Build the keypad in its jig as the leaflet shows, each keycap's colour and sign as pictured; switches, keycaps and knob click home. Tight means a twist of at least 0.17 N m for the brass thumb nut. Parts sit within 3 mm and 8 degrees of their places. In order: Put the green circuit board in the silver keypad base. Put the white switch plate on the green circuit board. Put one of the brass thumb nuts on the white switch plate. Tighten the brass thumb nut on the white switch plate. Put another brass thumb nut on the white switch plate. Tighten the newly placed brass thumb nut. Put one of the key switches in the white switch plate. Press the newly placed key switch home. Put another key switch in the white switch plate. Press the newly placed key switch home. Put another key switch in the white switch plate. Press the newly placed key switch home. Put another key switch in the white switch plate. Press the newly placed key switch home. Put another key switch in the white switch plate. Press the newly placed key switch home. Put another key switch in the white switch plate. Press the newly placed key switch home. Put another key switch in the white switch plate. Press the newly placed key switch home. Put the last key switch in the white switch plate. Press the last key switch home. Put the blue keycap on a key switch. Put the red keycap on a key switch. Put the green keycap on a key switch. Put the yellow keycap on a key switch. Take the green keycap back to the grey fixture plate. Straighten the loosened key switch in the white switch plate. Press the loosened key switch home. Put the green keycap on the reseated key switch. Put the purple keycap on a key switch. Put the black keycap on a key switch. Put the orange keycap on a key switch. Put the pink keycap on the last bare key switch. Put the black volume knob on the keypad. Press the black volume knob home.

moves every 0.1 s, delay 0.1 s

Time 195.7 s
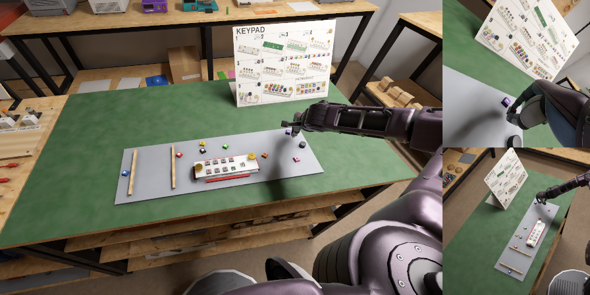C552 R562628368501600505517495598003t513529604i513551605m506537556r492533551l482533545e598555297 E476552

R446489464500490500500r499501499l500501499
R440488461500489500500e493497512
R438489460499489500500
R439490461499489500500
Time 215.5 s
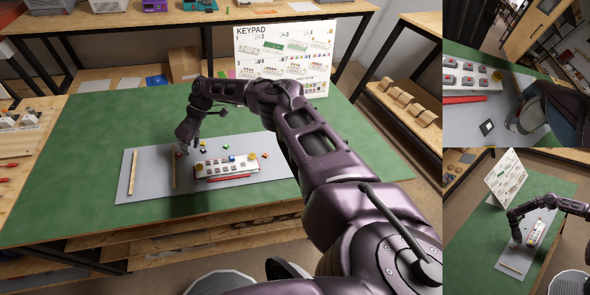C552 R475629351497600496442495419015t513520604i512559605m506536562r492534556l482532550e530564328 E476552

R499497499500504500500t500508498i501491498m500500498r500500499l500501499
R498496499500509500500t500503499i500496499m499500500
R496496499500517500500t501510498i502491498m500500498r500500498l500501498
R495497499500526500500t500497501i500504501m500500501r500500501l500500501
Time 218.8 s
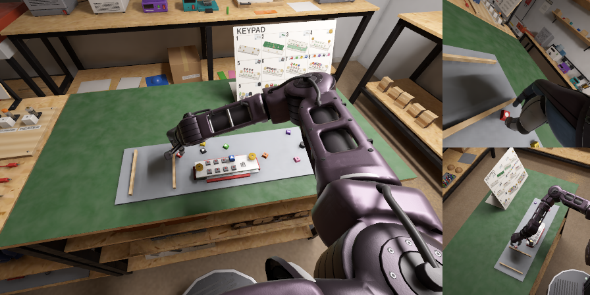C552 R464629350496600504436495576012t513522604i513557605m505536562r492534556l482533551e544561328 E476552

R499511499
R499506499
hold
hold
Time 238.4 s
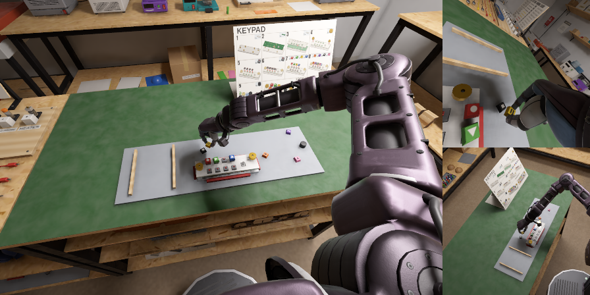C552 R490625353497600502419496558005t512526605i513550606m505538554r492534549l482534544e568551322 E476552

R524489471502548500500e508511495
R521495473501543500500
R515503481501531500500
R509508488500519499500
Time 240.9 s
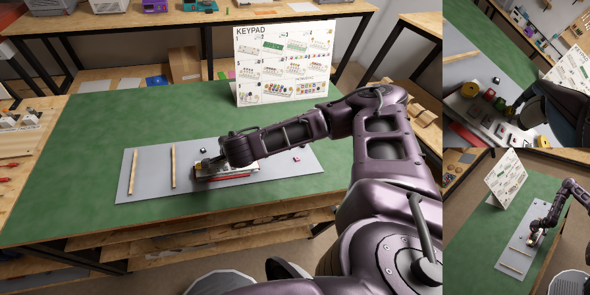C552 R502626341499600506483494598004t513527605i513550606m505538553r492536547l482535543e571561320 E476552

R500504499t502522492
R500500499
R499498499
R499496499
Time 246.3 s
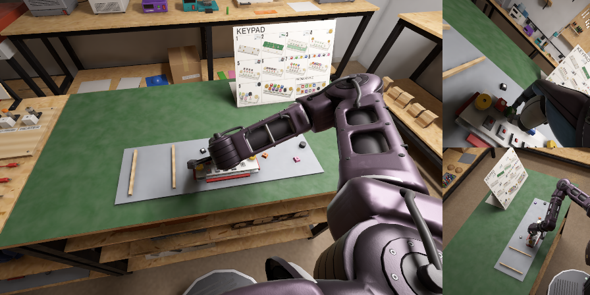C552 R495626339499600505487495599003t511528604i514550605m506538553r492536547l482535543e562559324 E476552

R499500500500510499500e477477508
R500500500500507499500
hold
Rt510530485
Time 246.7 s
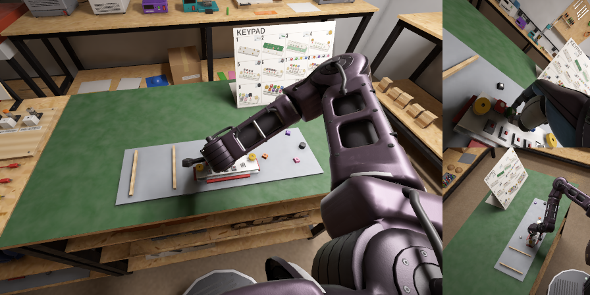C552 R495627339500600505498495600003t509528604i514550605m506538553r492536547l482535543e554552327 E476552

hold
hold
R499500499500504500500
R500500499500508500500
R500500499500510500500t511530485i505472485e476478504
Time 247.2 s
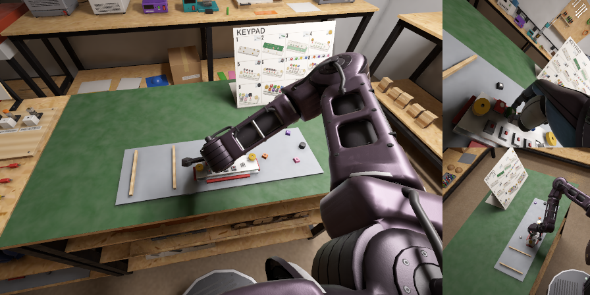C552 R495627339500600505502495600003t509528604i514550605m506538553r492536547l482535543e553552328 E476552

R500500500500510500500e476478503
hold
hold
Rt513531484i505473486
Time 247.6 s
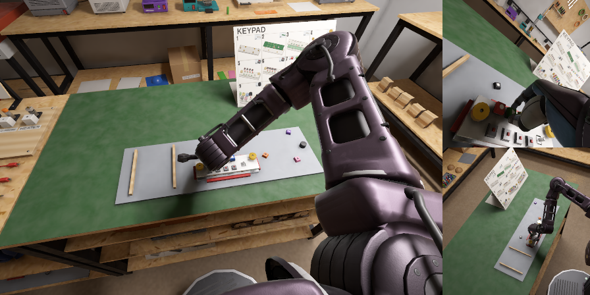C552 R496626339500600505512495599003t509528604i514549605m506538553r492536547l482535543e546544329 E476552

R500500499
R500500499501501499500
hold
hold
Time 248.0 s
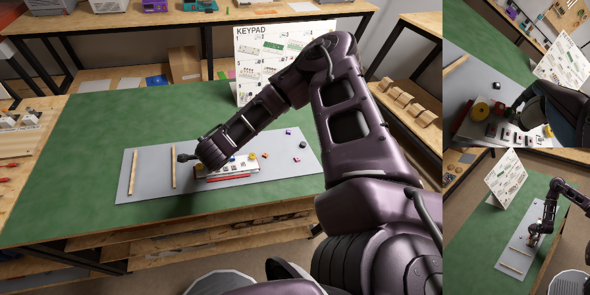C552 R496626339501600505512495599003t509528604i514550605m506538553r492536547l482535543e545544329 E476552

hold
R500500499500504500500t514531484e492497500
R500500499500508500500e487491501
R499500499500510500500e484490501
R498500500500510500500e483492500
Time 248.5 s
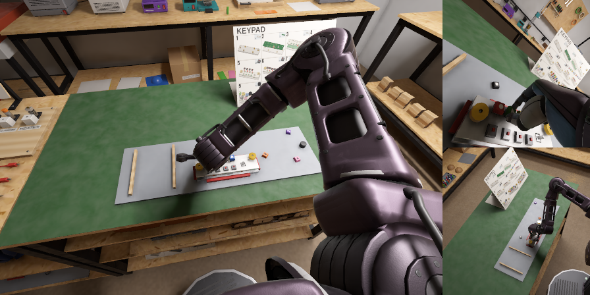C552 R496626339501600505517495598004t514528604i513550605m506538553r492536547l482535543e543542329 E476552

R498500500500507500500
hold
hold
R499499500500496500500t509528486i505476488
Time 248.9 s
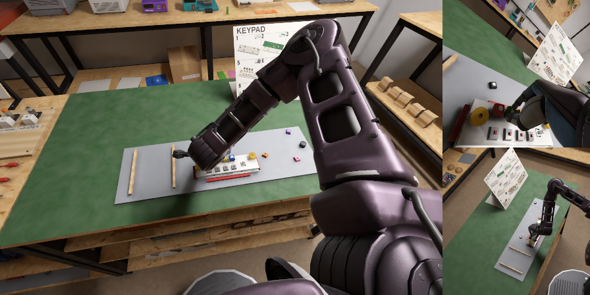C552 R496626339501600505526495597004t513528604i513550605m506538553r492536547l482535543e539540329 E476552

R499497500500490500500t509523490i504481492
R499495500500486500500t509519492i503484494e510492498
R499494500501484500500t507517494i502487495e512490498
R499494499501483500500t505514495i502488496
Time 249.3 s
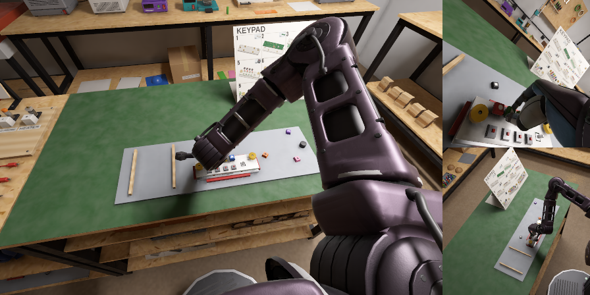C552 R496625339501600505515495599004t515528604i513550605m506538553r492536547l482535543e541539328 E476552

R499495499500483500500t502512496i501489496e519498497
R500498499500489500500t496510497i501490497
R499499499500495500500t495509498
Rt495508498i501491497
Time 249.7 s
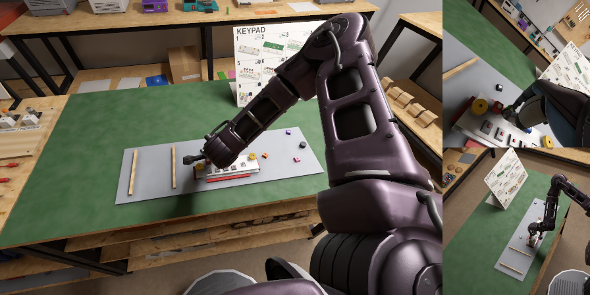C552 R496624339500600505494495600003t520528604i513551605m506538553r492536547l482535543e547537327 E476552

hold
hold
hold
Rt499508497
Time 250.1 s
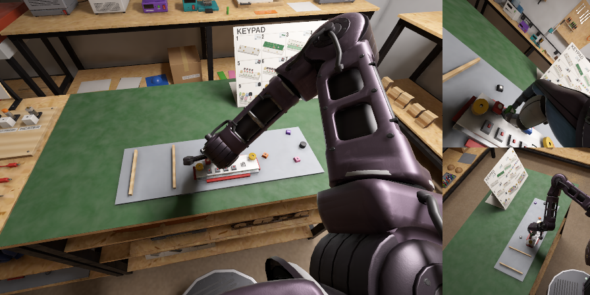C552 R495624339500600505493495600004t515528605i513551605m506538553r492536547l482535543e547537327 E476552

hold
hold
hold
hold
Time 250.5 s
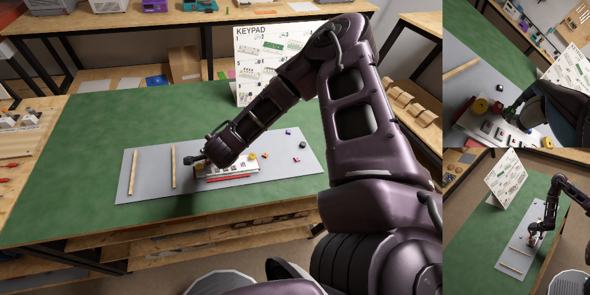C552 R495624339500600505493495600005t514527604i513551605m506538553r492536547l482535543e547537327 E476552

hold
R500497499t500510497i502489496
R500494500t499511497i502488496
R499492501
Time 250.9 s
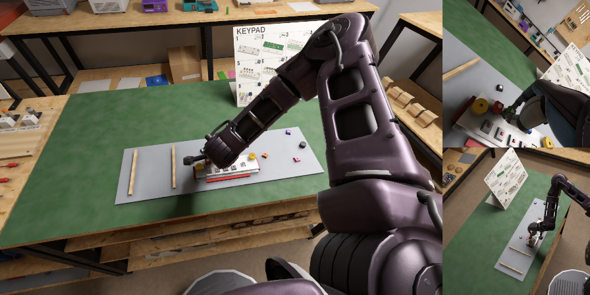C552 R495624339500600505493495600005t514527604i513551605m506538553r492536547l482535543e547537327 E476552

R499492501t499512496
R499494501
hold
hold
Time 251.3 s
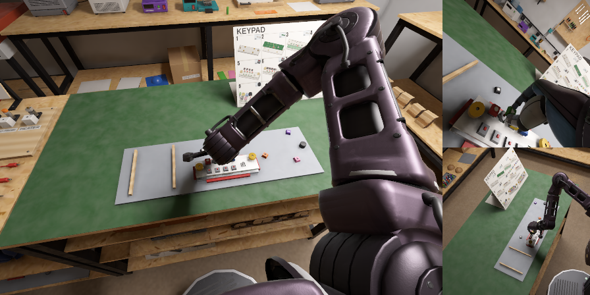C552 R495621340500600505493495600005t513527604i513551605m506538553r492536547l482535543e548535327 E476552

hold
R500498503
R500498508e508504499
R501502517500499500500e515513499
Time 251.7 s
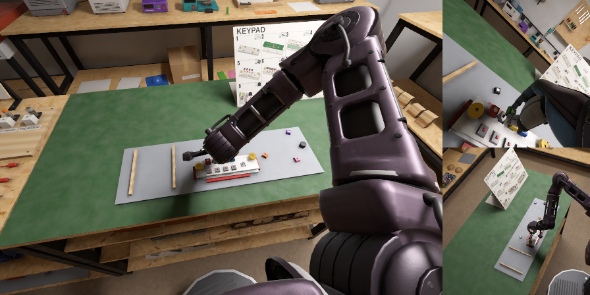C552 R495621340500600505493495600004t513527604i513551605m506538553r492536547l482535543e548535327 E476552

R501509524500498500500e520522500
R502516529500497500500e518528500
R502521528e514532500
R501526522501498501500e511536500
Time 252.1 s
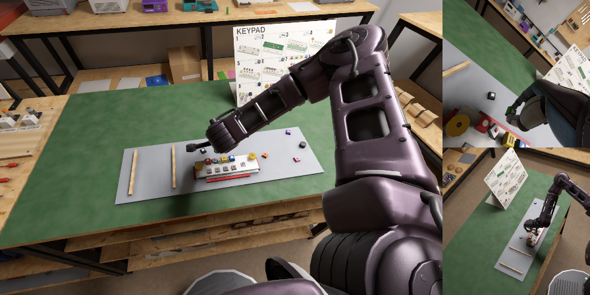C552 R496624349500600505491495599004t512527604i513551605m506538553r492536547l482535543e554542327 E476552

R501528514
R501520506e506524498
hold
hold
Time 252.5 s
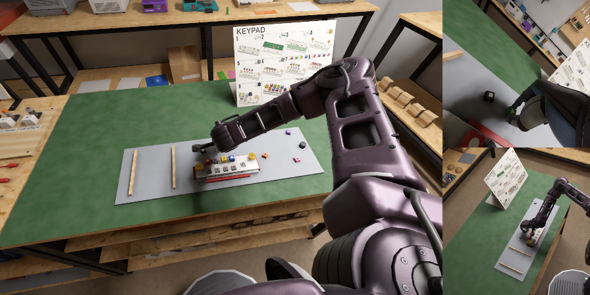C552 R496634356499600505489495599004t512527604i513551605m506538553r492536547l482535543e556554326 E476552

hold
hold
Rt501506498i501494498
Rt501500500i500499500
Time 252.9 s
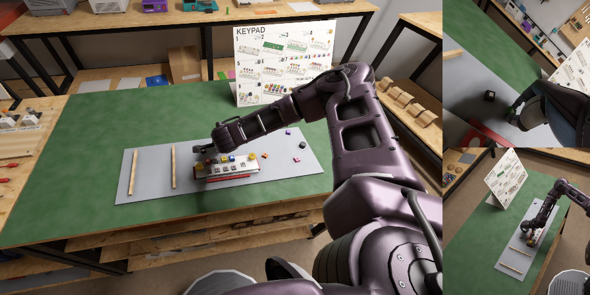C552 R497634356499600505489495599004t512527604i513551605m506538553r492536547l482535543e557555326 E476552

Rt500498500i500502500
Rt500496500i500504500
Rt500496500i500504500
Rt500497500
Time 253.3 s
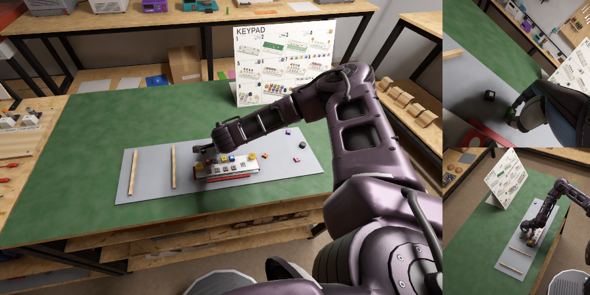C552 R497634356499600505489495599009t513524604i513554605m506538553r492536547l482535543e557555326 E476552

Ri500503500m500499504r500500501l500499501
Rm500500505r500498505l500498505
R499497499m500500505r500499504l500499504
R499491499m500500505
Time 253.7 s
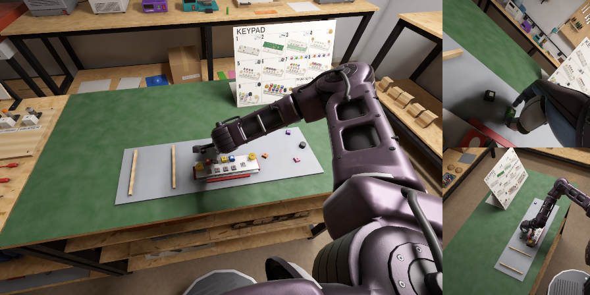C552 R497634356499600505489495599013t513522604i513557605m506537556r492535550l482533546e557555326 E476552

R499484497500501499500m500500502r500500502l500500501
R499479493500502499500m500500502l500500501
R498478485500505500500m499500502
R496480476500508500500r500500502l501500501
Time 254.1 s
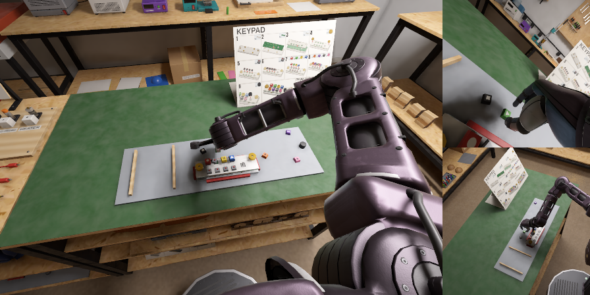C552 R496628355500600505491495599013t513522604i513557605m506537560r492534553l482533548e558553326 E476552

R495484469500511500500l501500501
R494489466500512500500m500500501r500500502l500500501
R495496471500511500500l500500501e467469507
R497502480500508499500l500500501e465472505
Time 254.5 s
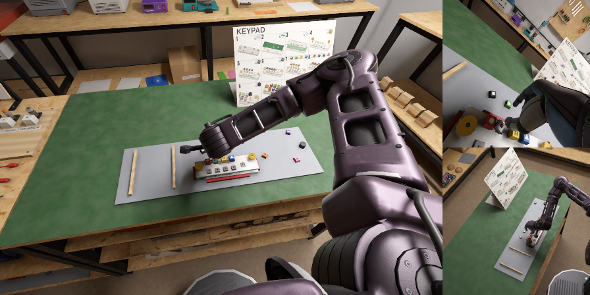C552 R495622343499600505505495600013t513522604i513558605m505537562r492534555l482533549e555550327 E476552

R499504489e477484502
R500503494499502499500m500500501
R500500498
hold
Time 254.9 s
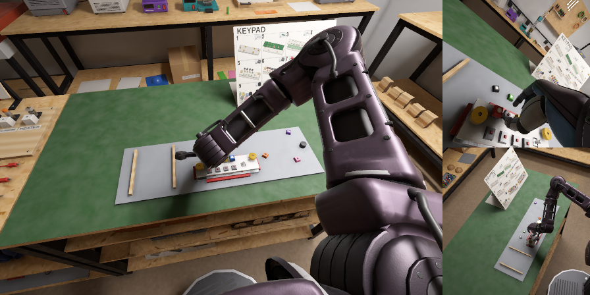C552 R495623339501600505511495599013t513522604i513558605m505537562r492534555l482533550e546542328 E476552

hold
R499505499
R499510499
R499511499
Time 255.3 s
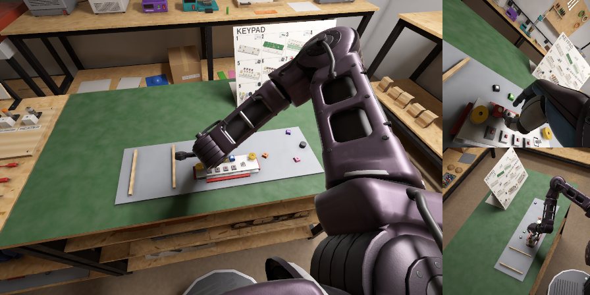C552 R495624339501600505511495599013t513522604i513558605m505537563r492534555l482533550e545542328 E476552

R499509499
R499505499
hold
hold
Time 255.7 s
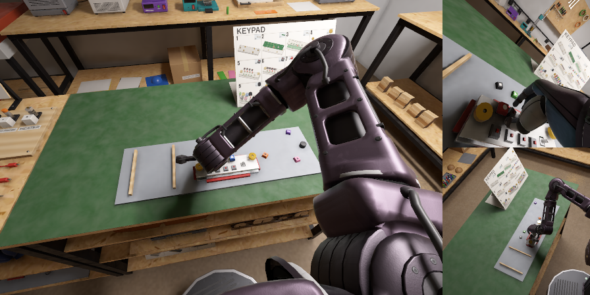C552 R494628339501600505511495599013t513522604i513558605m505537563r492534555l482533550e544545329 E476552

Rt500504500i500495500
hold
Rt500504500i500495500
Rt500504500i500494500
Rt500504500i500494500
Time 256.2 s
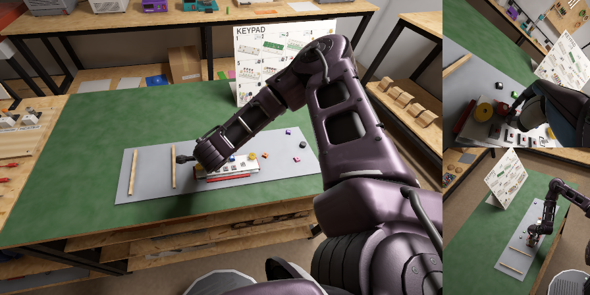C552 R494628339501600505511495599007t513526604i513553606m505537563r492534555l482533550e544545329 E476552

Rt500504500
Rt500503499i501495498m500500499
Rt500507498i501492497m500500497r500500498l500500498
Rl501500498
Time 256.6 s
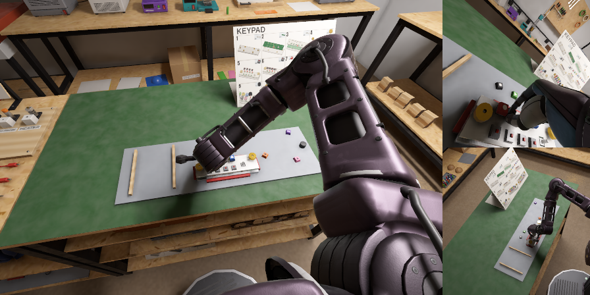C552 R494627339501600505511495599004t513527605i513550606m505537562r492534555l482533550e544545329 E476552

Rt501509498i501492498m500500497r500500498
Rm500500497r500500498l501500498
R500498499r500500498
R500497499500499500500
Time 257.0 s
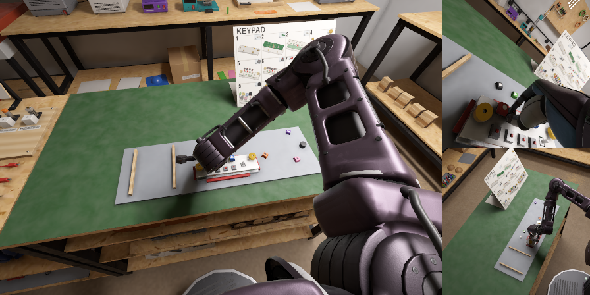C552 R494627339501600505511495599003t512527605i513549606m505537558r492534552l483533547e544545329 E476552

R500496499500494500500m500500497r500500498l500500498
R500496498501487500500
R501497498501480500500e517491497
R501498498500477500500m500500498r500501498l500501499e524497495
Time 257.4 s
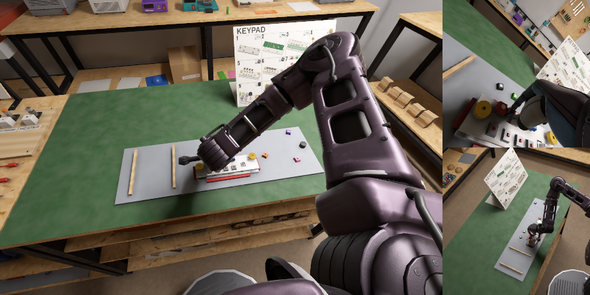C552 R495626339500600505500495600003t512527605i513549606m505537556r492534550l482533545e547544328 E476552

R501499498500480500500e527503495
R501500499500486501500e525511494
R500500499500493501500
R500501499500497500500
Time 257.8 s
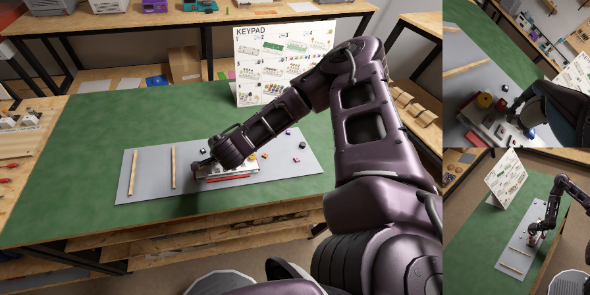C552 R495626339499600505476495597003t512527605i513549606m505537554r492535549l482534544e555544327 E476552

hold
hold
hold
R500501499500505500500
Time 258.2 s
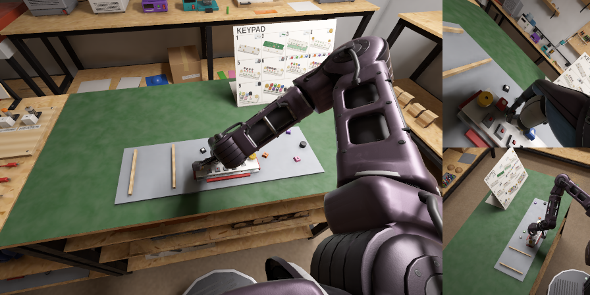C552 R495626339499600505474495597003t512527605i513549606m505537554r492535549l482534544e557545326 E476552

R500502499500510500500
R499502499500508500500
R499502499
R500503499
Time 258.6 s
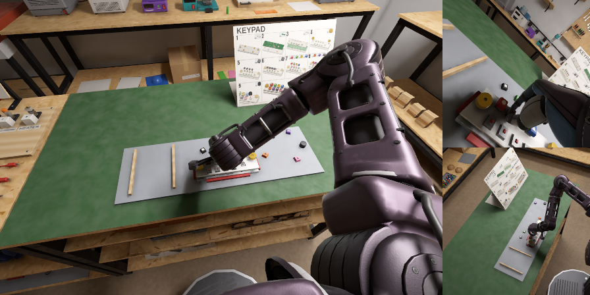C552 R495626339499600505483495598003t512527605i513549606m505537554r492535549l482534544e555546327 E476552

R500503499
hold
R499501499
hold
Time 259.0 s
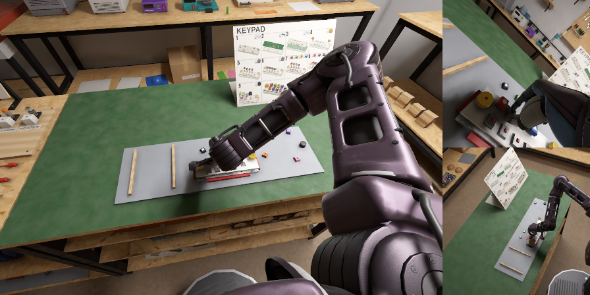C552 R495627339499600505483495598003t512528605i513550606m505537554r492535549l482534544e555547327 E476552

hold
Rt501504499i501496499
Rt501500500i500499500
Rt500498500i500502500
